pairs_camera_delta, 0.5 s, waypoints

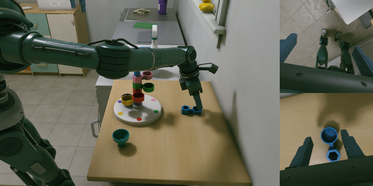R 226 31 894, 34 78 52, 0 56 -83, 56. L -305 -425 1127, 1 84 55, 61 43 -67, 110. Base. Camera 573, 0 -84 -55

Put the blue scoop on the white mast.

R: position x=+4 y=+35 z=+18 rotation rx=+0.0 ry=+0.3 rz=-0.2 | L: position x=+0 y=+0 z=+0 | base forward=+0 left=+0 turn_left=+0.0
